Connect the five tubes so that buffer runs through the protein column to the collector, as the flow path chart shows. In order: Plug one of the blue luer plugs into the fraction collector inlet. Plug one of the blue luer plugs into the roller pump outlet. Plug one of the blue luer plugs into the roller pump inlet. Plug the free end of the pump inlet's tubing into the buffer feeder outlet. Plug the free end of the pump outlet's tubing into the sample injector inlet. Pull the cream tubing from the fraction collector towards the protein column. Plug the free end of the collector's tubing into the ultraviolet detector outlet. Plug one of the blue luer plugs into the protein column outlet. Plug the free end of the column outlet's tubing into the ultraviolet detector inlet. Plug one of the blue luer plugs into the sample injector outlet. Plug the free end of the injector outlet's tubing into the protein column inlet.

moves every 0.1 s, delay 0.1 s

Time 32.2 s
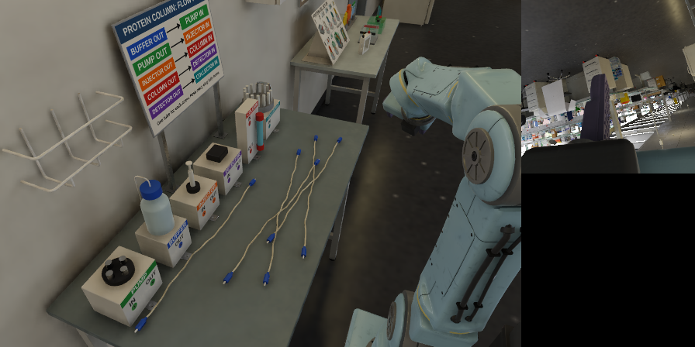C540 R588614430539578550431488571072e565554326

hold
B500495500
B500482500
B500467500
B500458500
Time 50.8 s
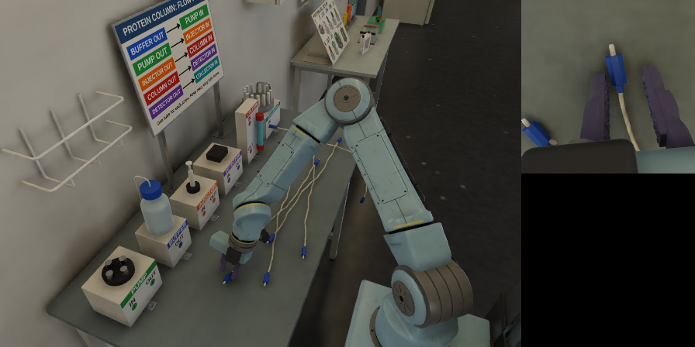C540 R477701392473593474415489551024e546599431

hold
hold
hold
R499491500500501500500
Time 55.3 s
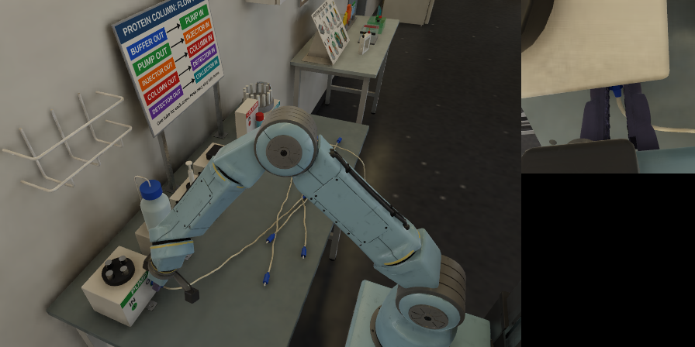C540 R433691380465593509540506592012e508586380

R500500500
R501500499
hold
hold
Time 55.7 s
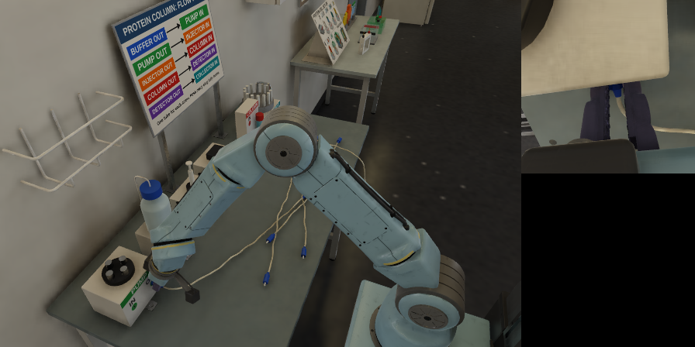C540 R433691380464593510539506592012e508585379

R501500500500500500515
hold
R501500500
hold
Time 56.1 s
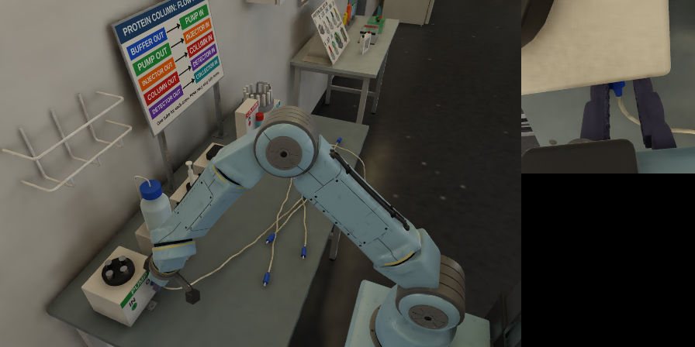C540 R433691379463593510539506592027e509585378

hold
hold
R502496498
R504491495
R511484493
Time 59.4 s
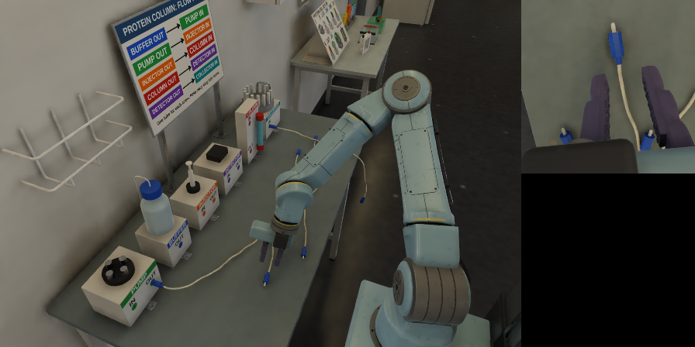C540 R504692395477592468404484523027e577598437

R494516492500502499500e480504502
R496515495
R498513497
R498511498500501500473
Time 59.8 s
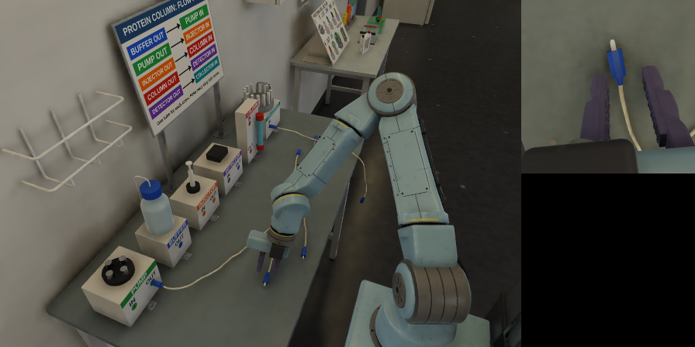C540 R502699392477592468404485525027e569600438

R498506499
R498502501
R498500501
hold
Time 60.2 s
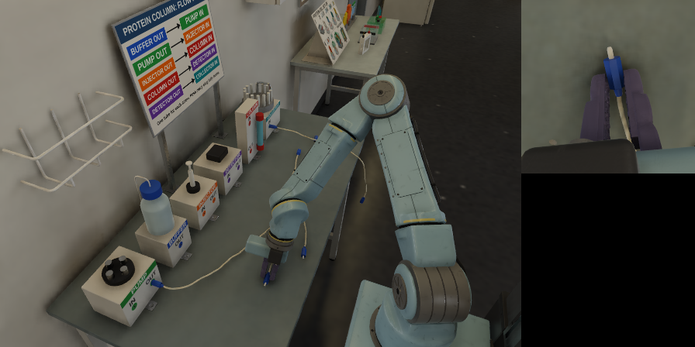C540 R501701392477592468405485526013e567601438

hold
hold
R498491499500501500500
R496482499500503500500
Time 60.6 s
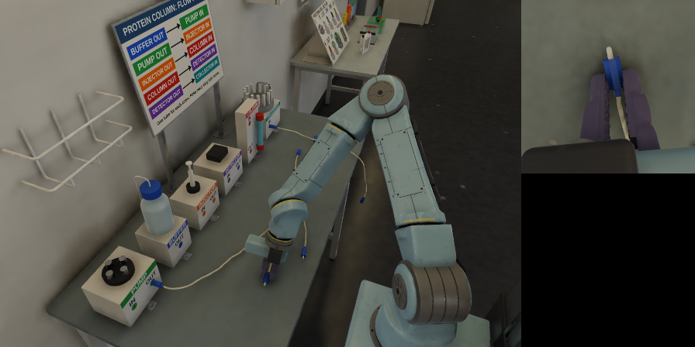C540 R501700392477592468405485527012e568600437

R492476498500510499500
R487474496499517498500
R479476491498521497500
R473480488498524497500
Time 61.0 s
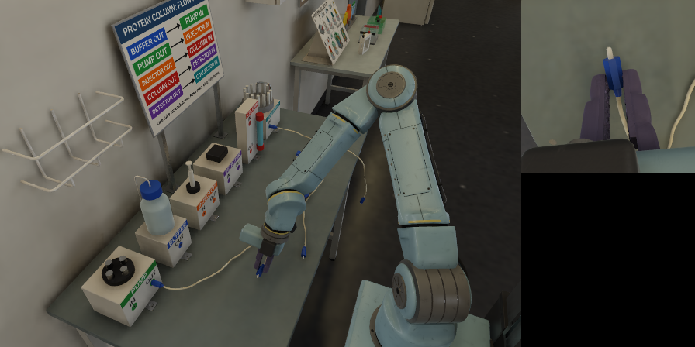C540 R495689390473592473413488548012e566590430

R468487485498525497500
R466494484498525497500
R464498484497526497500e457482464
R465500483497526498500e458485462
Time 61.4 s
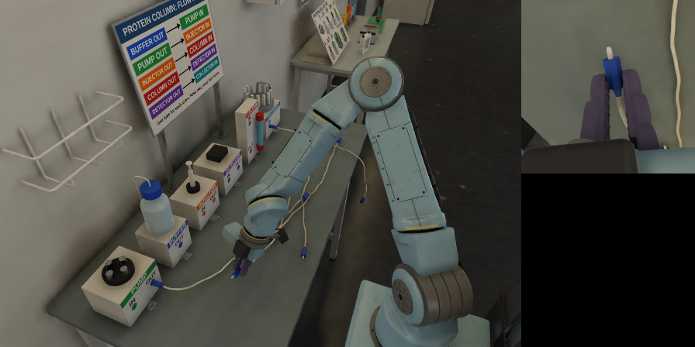C540 R480685383468593481437494578012e549580415

R465500483497526498500
R465500483497526498500
R465500484497526499500
R465500484497526499500
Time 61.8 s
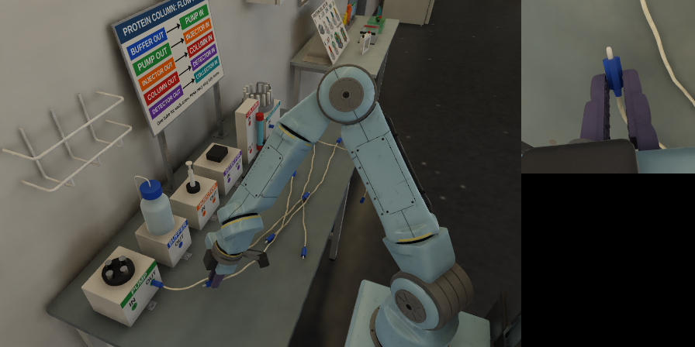C540 R466685376464593488468499595012e536576402

R465500484497526500500
R466500485497525500500
R469501487498522500500
R472504492498520500500
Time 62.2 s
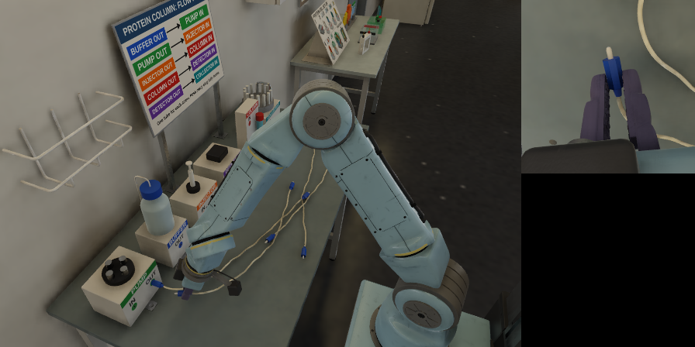C540 R451685369462592498506505600012e523575384

R474505495498518500500
R476506499498517501500
R480507503498514501500
R486506504499510501500
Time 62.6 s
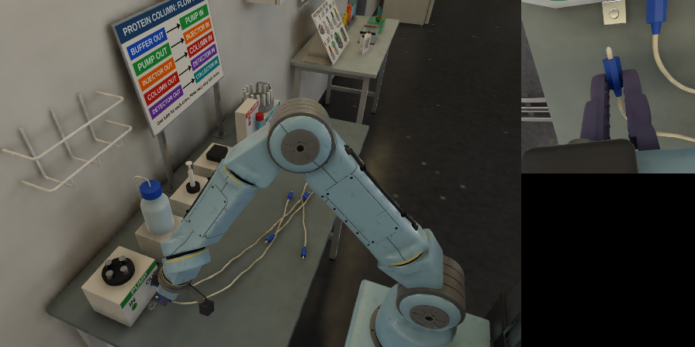C540 R439688368461592505532508594012e513579374

R493504503500506500500
R498501501500502500500
hold
hold
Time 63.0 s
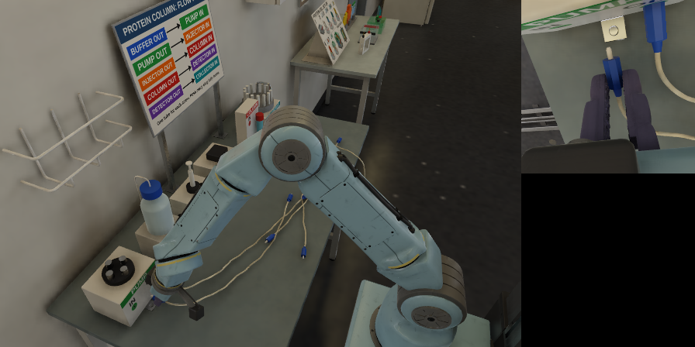C540 R437689369461592507539509592012e510581372

R500500499
R499500498
R496501494e497503500
R492502489
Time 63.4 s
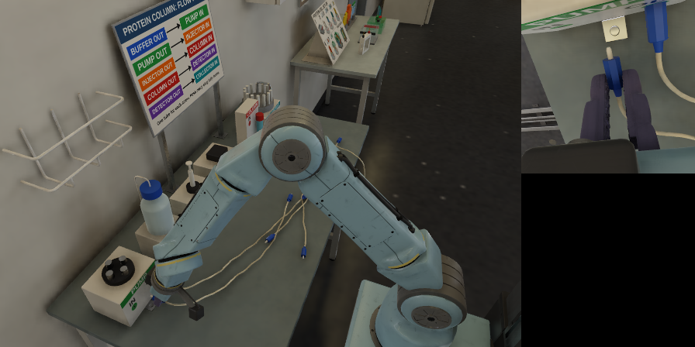C540 R436689368461592507539509592012e510582372

R489503486
R489502485
R491501490
R494501495
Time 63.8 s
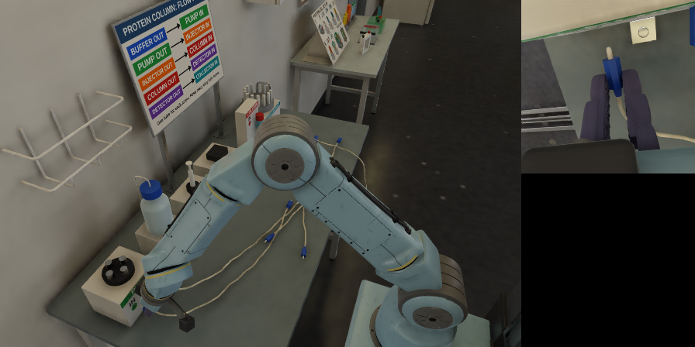C540 R432690362462592507539509592012e507584369

R495501500
R494500502
R493500503
R493500503
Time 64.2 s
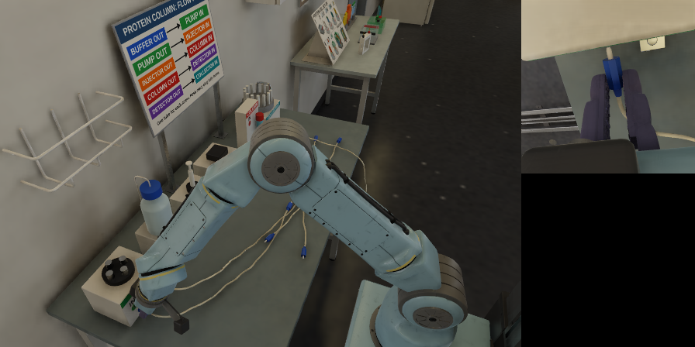C540 R429690362462592507539509592012e505586369

R494500503
R493500503
R491500504
R491500505
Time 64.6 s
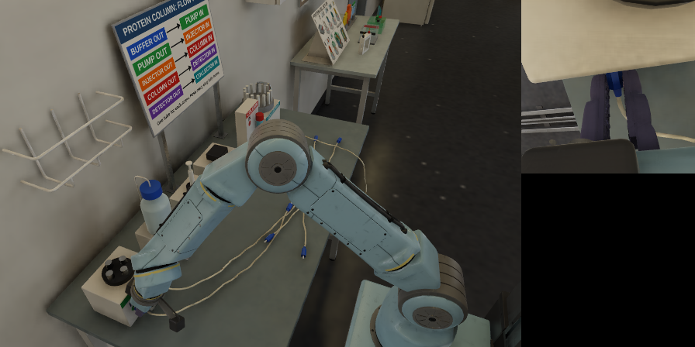C540 R427690363462592507539509592012e504588372

R492500505
hold
hold
R498500502
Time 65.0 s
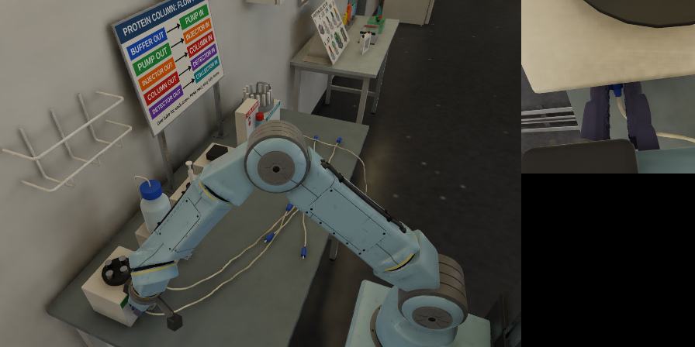C540 R426690364463593507539509592012e504588372

R500500500
R501500499
hold
hold
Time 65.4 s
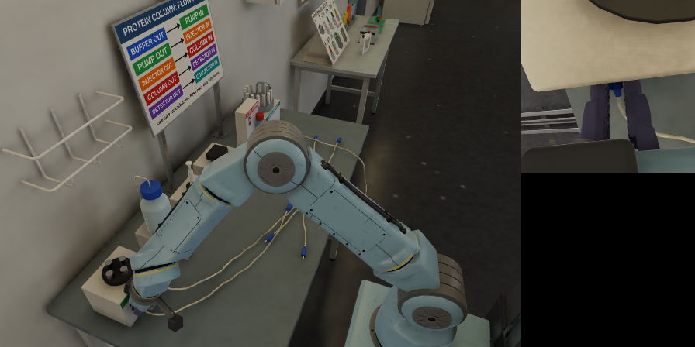C540 R426690364461592507539509592012e504588371

R501499500500500500515
hold
hold
hold
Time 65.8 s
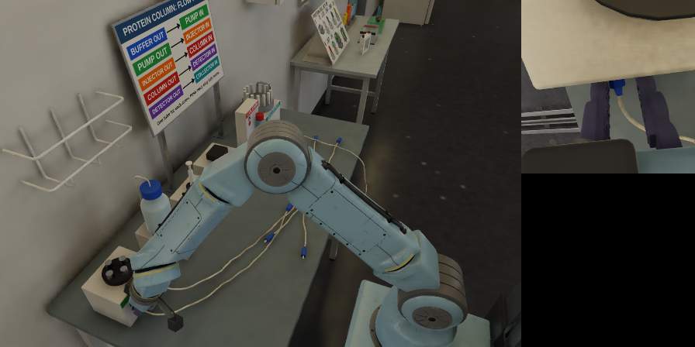C540 R426690363461592507539509592027e504587371

hold
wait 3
R502497498
R505492495
R511484493
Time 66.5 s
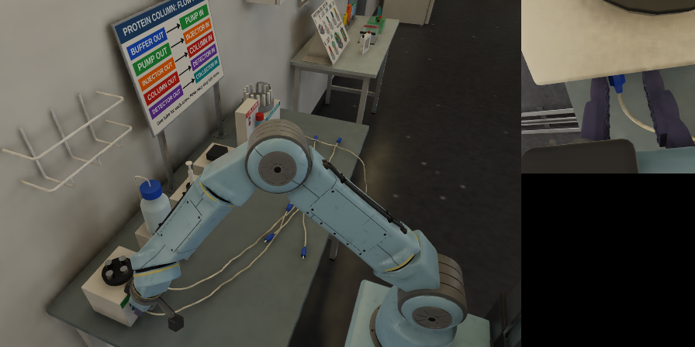C540 R427689363461592507539509592027e504587371

R519480495500501500500
R531481503500506499500
R541486512501512499500
R545492524501517499500e527477489
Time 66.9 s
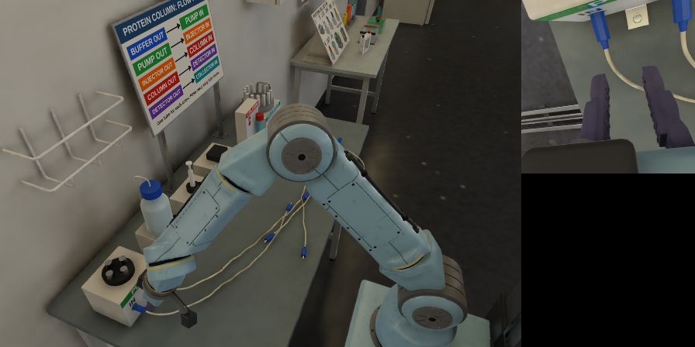C540 R438681363462592510545509589027e512579368

R545497535501521499500e524482494
R541501543501522499500
R538502545501522498500
R537502548501522498500
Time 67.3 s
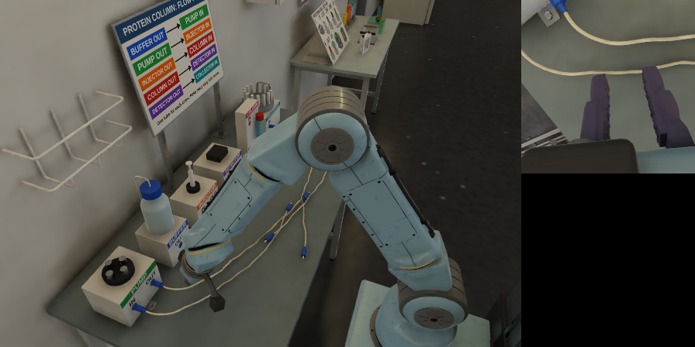C540 R459680381469592523573507568027e524569365

R537503550500522498500
R536503548500522498500
R537503548501522498500
R537503547501522499500
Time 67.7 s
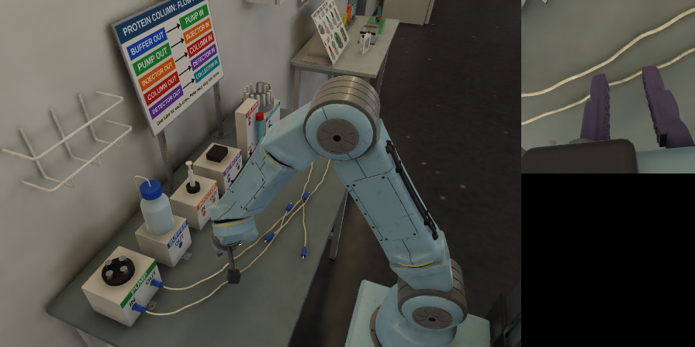C540 R475682403481593532592505540027e528568369

R537503547500522499500
R536502548500522498500
R536502547500522498500e506503523
R537503547500522498500e506504525
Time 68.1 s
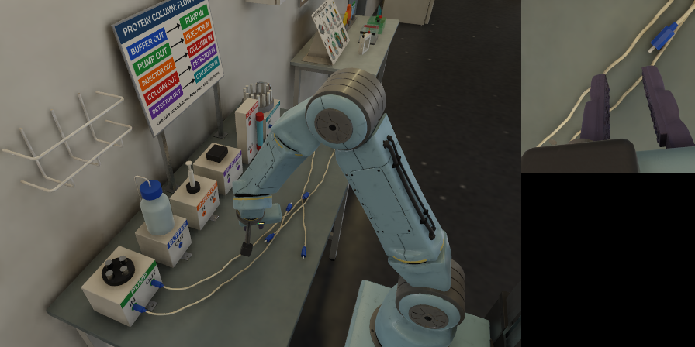C540 R490683421493593536599503511027e530568374

R536503546500521498500e505505525
R532504541500519499500e504506523
R529505537500517499500e502507522
R524507531500515499500e499508520
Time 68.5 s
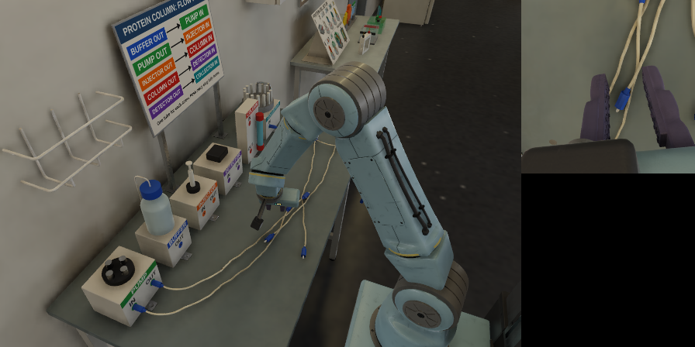C540 R506685442507593535597501477027e532571388

R519510525500513499500e497510518
R513515517500510499500
R509516513500508500500
R504510507500505500500
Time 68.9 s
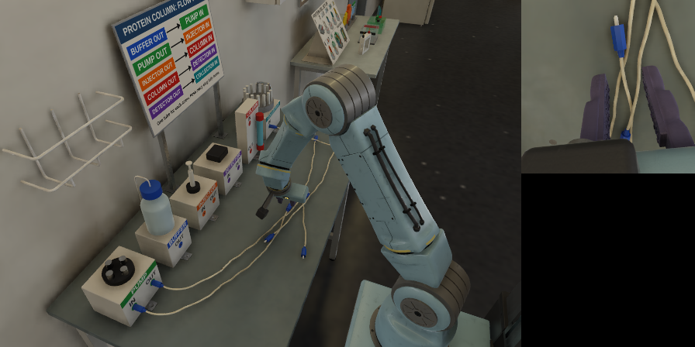C540 R513690451514593533592500462027e530576395

R502503502
hold
hold
R501507503500499500494
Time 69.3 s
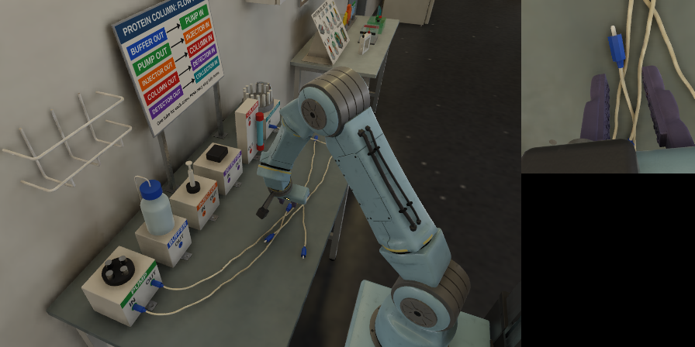C540 R513691452514593533592500460027e529577395

R502514506
R502516507
R502514504
R502512502
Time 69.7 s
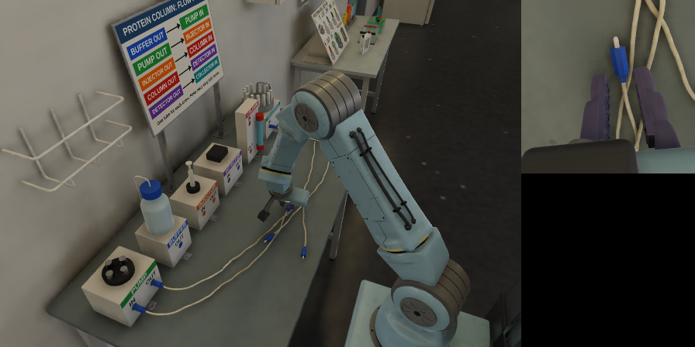C540 R514698454514593533592500460021e526581399

R501510501500499500479
R502506500
R503502499
hold
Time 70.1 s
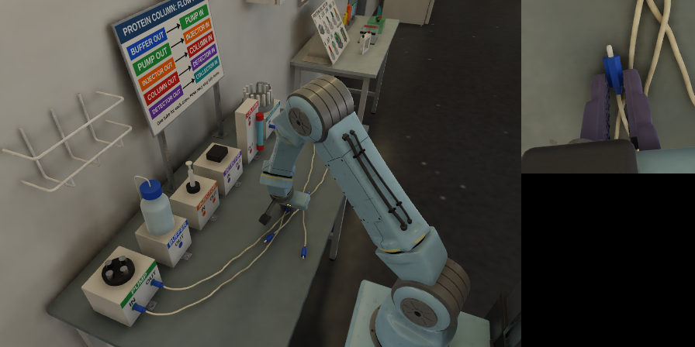C540 R515700454514593533592500461012e524583399

hold
hold
R499491499500499500500
R497481497500497500500
R491473494500489500500
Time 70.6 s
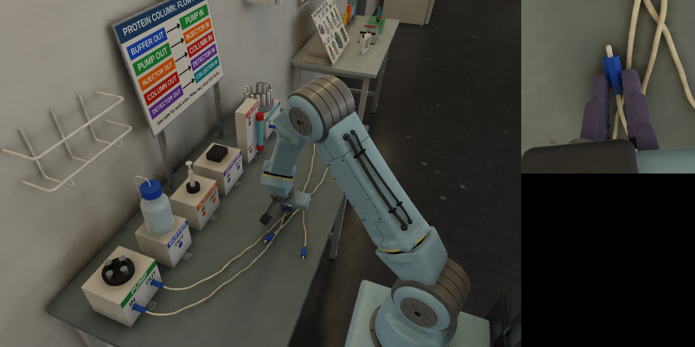C540 R515699454513593533592500462012e525581399

R484472490500482500500
R477475484500477500500
R470481477500474500500
R466490473500474500500
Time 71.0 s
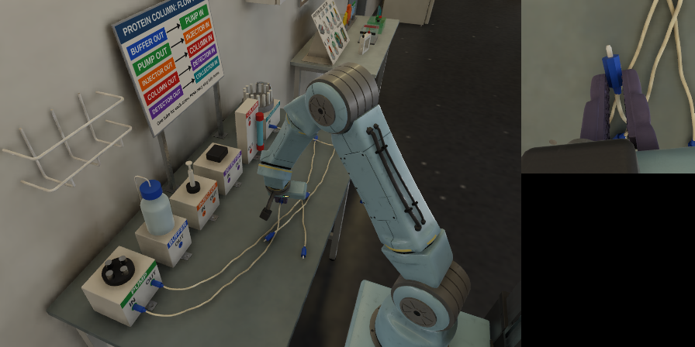C540 R508687449505593536599500486012e533573393

R464497471500474500500
R464500470500473500500
R464500469500473500500e497499494
R464501469500474501500e497500497
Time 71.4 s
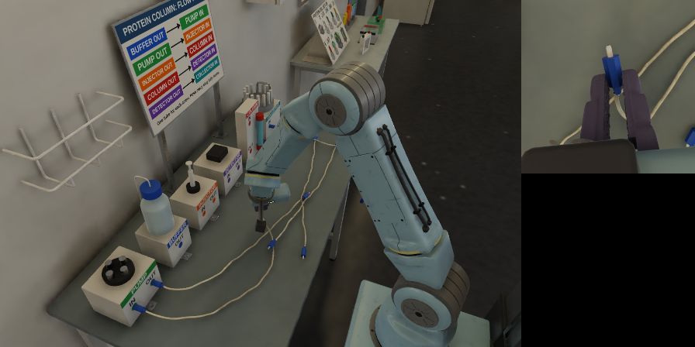C540 R492684437491593535596500527012e533571387

R464501470500474501500e496501499
R465501469500474501500e495503501
R465501470500474500500
R468502474500476500500
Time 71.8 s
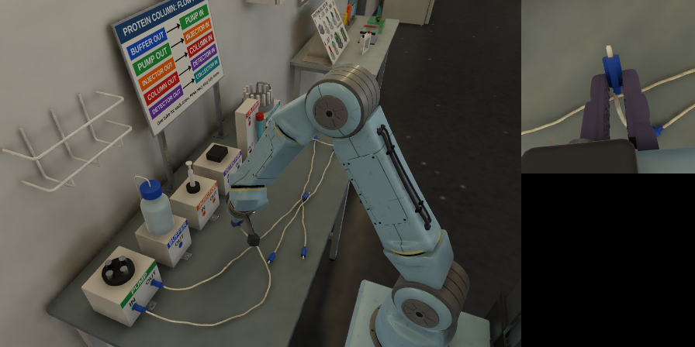C540 R475685421476593528575500566012e530572387

R470503479500479501500
R473505486500482501500
R475507493500485500500
R479507498500487500500
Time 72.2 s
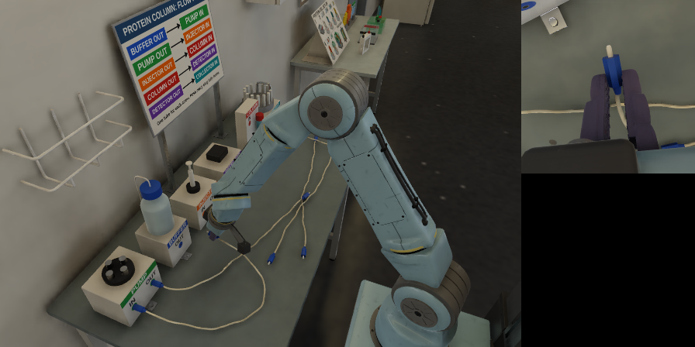C540 R462687413468593520551499586012e527577393

R483507501499489501500
R491504502499494501500
hold
hold
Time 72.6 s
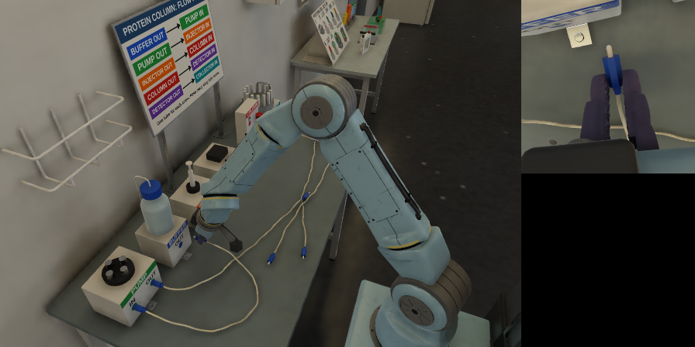C540 R456689413466593515539500592012e526580398

R500500500
hold
hold
hold
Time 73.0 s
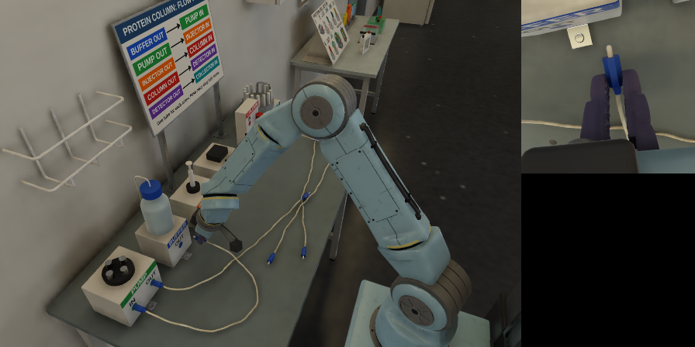C540 R456689413466593515540500592012e526580398

hold
R496502495
R492503489
R490504486
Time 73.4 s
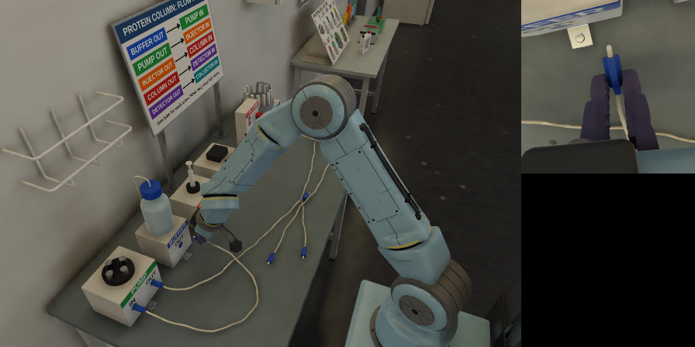C540 R455689412466593515540500592012e524581396

R490503487
R492502491
R494502495
R495501499
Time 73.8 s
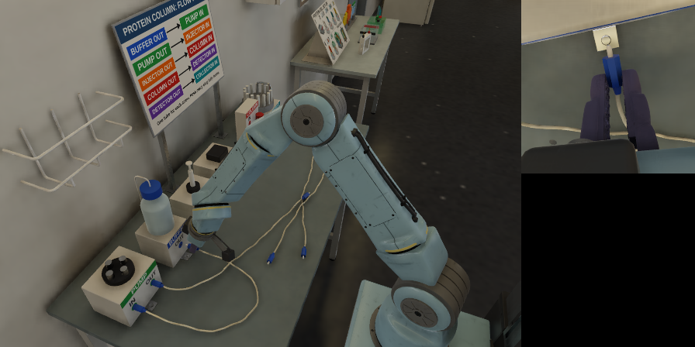C540 R451690407466593515540500592012e521581394

R494500501
R494500503
R493500503
R493500503
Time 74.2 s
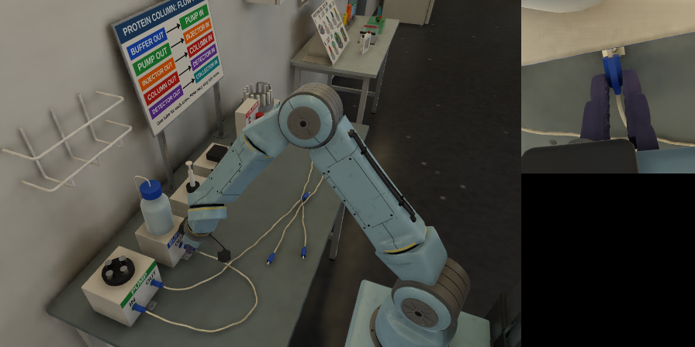C540 R448691408466593515540500592012e520583395

R493500503
R491501505
R491501505
R493501504
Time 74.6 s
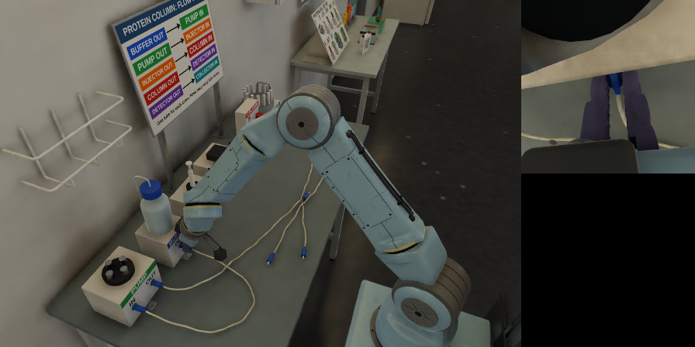C540 R446690408466593514540500592012e519584396

R494501504501499501500
hold
hold
hold
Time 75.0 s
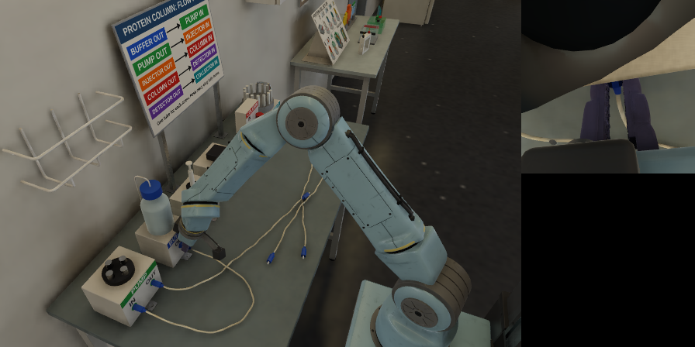C540 R446690408467593514539500592012e519585397

R498501502
R501501501
R502501500
hold
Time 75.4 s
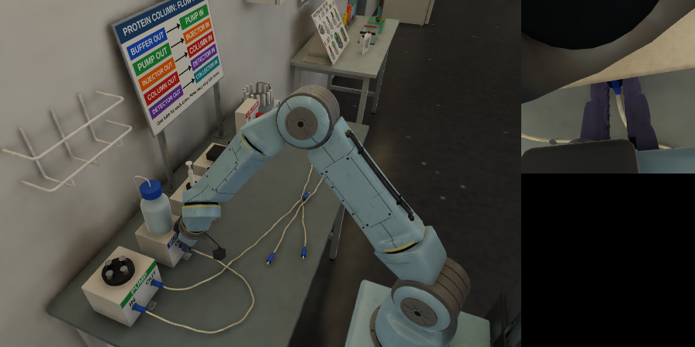C540 R446691408465593515539500592012e519584395

hold
hold
hold
hold
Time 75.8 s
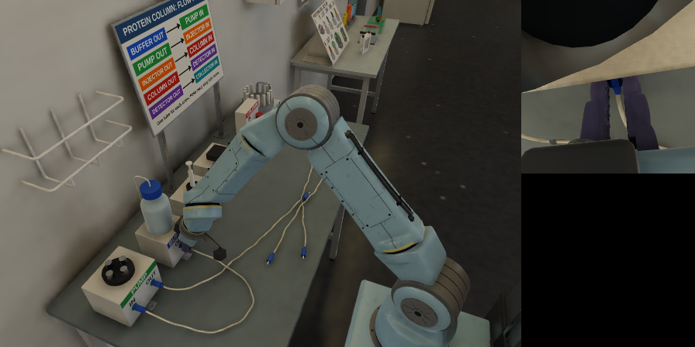C540 R446691408465593515539500592012e519584395

hold
hold
hold
hold
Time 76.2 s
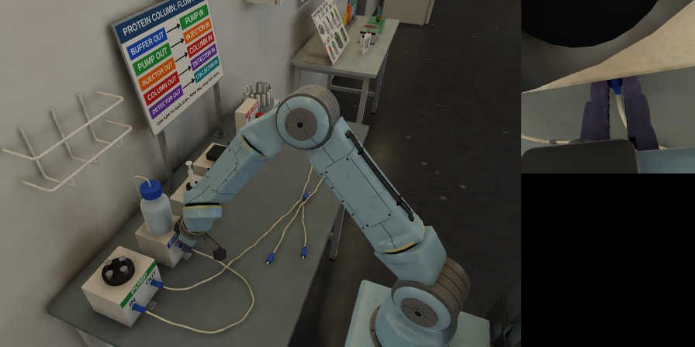C540 R446691408465593515539500592012e519584395

hold
hold
hold
hold
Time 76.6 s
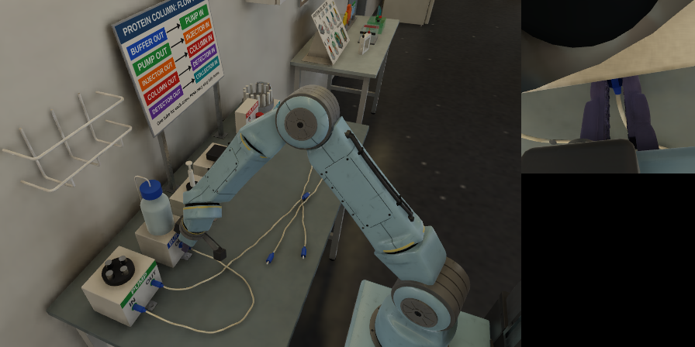C540 R446691408465593515539500592012e519584395

hold
hold
hold
hold
